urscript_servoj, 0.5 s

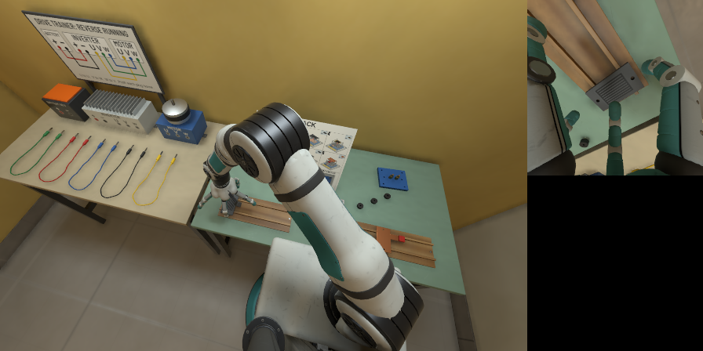R joints -58 49 101 0 30 -32, 345 451 65, 0 0 -100, 0 100 0, 144, tips 0 -119 127, 68 -22 147, 68 94 130, 2 -4 136, -68 -22 147. Torso joints 839. Base. Camera 7 207 909, 50 12 -86, 25 -97 0
servoj([-1.0057, 0.8556, 1.7563, 0.0018, 0.5239, -0.5650])
rq_move(23)
set_thumb([0.000, -0.119, 0.127])
set_index([0.068, -0.022, 0.147])
set_middle([0.068, 0.094, 0.130])
set_ring([0.002, -0.004, 0.136])
set_little([-0.068, -0.022, 0.147])
set_torso([0.839])
set_base([0.000, 0.000, 0.0000])

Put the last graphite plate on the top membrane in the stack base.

servoj([-1.0078, 0.8793, 1.7450, 0.0011, 0.5142, -0.5631])
set_thumb([0.000, -0.119, 0.128])
set_middle([0.069, 0.095, 0.129])
set_ring([0.002, -0.004, 0.137])
set_little([-0.069, -0.022, 0.147])
